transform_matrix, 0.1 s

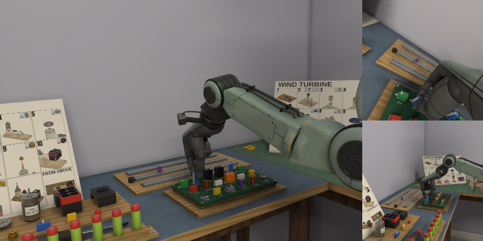R 581 -208 810, 2 -1 -100, 81 -59 2, 3, tips 19 40 148, 21 70 150, 8 54 76, -13 51 68. Base. Camera 130 513 1104, 56 -81 -18, -83 -56 -4
matrix: 0.588 0.809 0.017 0.581 0.809 -0.588 -0.009 -0.208 0.003 0.019 -1.000 0.810; gripper: 0.003; thumb: 0.019 0.040 0.148; index: 0.021 0.070 0.150; middle: 0.008 0.054 0.076; ring: -0.013 0.051 0.068
base: 0.000 0.000 0.000

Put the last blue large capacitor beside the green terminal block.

matrix: 0.587 0.809 0.015 0.581 0.809 -0.587 -0.009 -0.208 0.002 0.017 -1.000 0.810; thumb: 0.019 0.039 0.148; index: 0.021 0.071 0.150
